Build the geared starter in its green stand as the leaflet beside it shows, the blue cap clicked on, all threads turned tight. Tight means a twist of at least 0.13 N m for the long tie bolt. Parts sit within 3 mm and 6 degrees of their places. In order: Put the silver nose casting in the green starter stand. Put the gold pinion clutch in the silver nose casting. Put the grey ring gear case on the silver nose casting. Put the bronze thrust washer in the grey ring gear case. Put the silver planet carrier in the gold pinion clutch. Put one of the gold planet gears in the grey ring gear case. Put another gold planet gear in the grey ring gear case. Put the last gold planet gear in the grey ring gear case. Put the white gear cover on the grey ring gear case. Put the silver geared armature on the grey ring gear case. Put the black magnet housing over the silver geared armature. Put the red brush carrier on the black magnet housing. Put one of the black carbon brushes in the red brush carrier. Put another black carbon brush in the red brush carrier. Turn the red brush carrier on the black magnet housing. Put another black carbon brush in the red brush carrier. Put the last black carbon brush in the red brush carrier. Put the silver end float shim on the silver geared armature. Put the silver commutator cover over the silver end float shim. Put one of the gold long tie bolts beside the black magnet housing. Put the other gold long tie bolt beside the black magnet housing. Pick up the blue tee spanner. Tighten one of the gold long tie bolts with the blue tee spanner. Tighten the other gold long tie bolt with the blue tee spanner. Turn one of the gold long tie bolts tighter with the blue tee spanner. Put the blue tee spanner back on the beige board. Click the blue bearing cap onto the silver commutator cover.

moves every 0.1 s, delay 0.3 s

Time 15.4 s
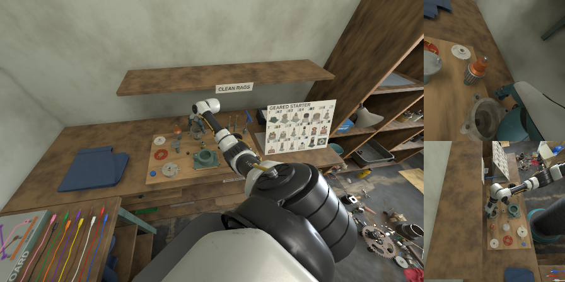C549 R476655413501600499419501558096t515491624i523603625m506603625r490540566l479539560e525610326 E456549

hold
Rt500502501i500498500m500498500
Rt500508501i500495500m500495500
Rt500507501i501495500m500495500
Ri501495500m500495500
Rt500503499i500495500m500495500
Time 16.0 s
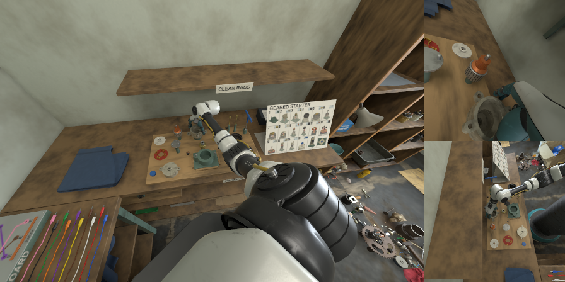C549 R476657413501600500419501558095t515492624i523601625m506602625r490540566l479539560e524610326 E456549

Ri500495500m500495500
Rt500503500i500495500m500495500
Rt499506500i500501500m500495500
Rt500504500i500499500m500499500
Rt501519500i499491501m500493500r500500498l500500498
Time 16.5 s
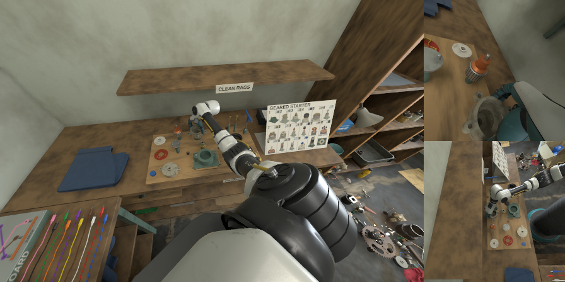C549 R476657413501600500419501558078t516500624i524593625m506594625r490540566l479539560e525610326 E456549

Rt501532498i499484501m500485499r500500497
Rt502539495i499481500m500481498r500500497l501500497
R500497499i499481500r500500497
R500489499i498480499m500480497r500500497l501501497
R500477499r500500497
R499462499t502538494r500500497l500500498
R500452497r500500497l500500498
